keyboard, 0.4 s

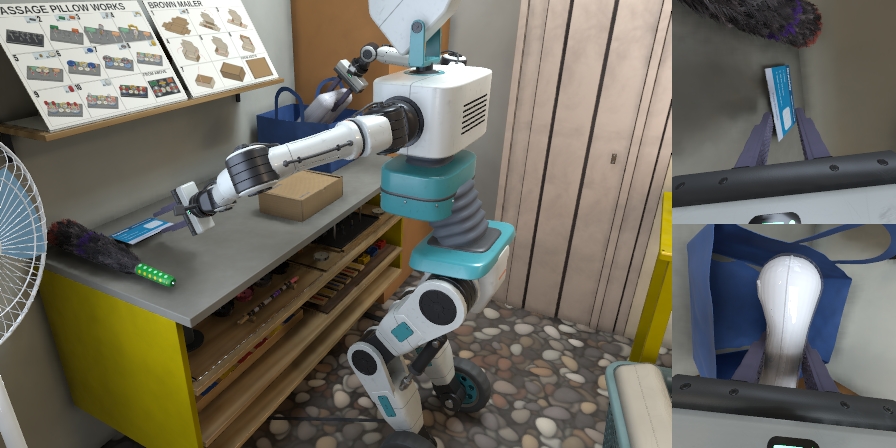R -32 391 1986, -58 75 30, -65 -66 38, 45. L -486 563 1269, -77 45 46, -38 -90 23, 36. Base. Camera 624, -1 42 91, 100 2 0

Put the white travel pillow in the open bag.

R> a47 f30 w28 i2 j3 x5 L> f2 w2 i1 j1
